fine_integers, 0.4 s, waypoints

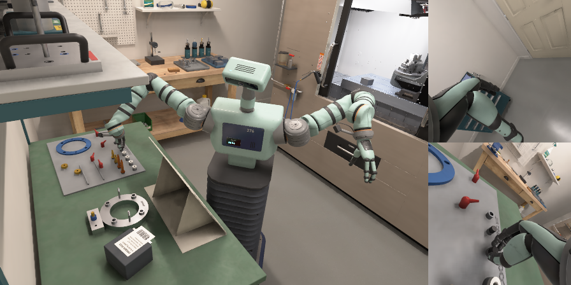R 57 -662 33, 0 0 -100, -97 -24 0, 11, tips 13 26 105, 20 49 106, 5 50 106. L 329 448 304, 0 0 -100, -91 -42 0, 81, tips 13 10 103, 18 -89 104, 3 -90 105. Base. Camera 1272 133 882, -84 -19 -50, -25 97 5
5733,-66240,3330,24721,-19356,18,1141,1312,2582,10455,2036,4938,10596,495,5027,10550,32853,44793,30440,-26462,16880,21,8060,1270,1032,10331,1780,-8905,10425,342,-8954,10525,0,0,0

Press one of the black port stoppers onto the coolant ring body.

5748,-66227,3291,24786,-19405,-24,0,1406,4024,9933,1858,4182,10276,498,4375,10243,32840,44776,30450,-26449,16872,-9,8060,1269,1031,10332,1783,-8903,10426,342,-8952,10525,21,47,-1
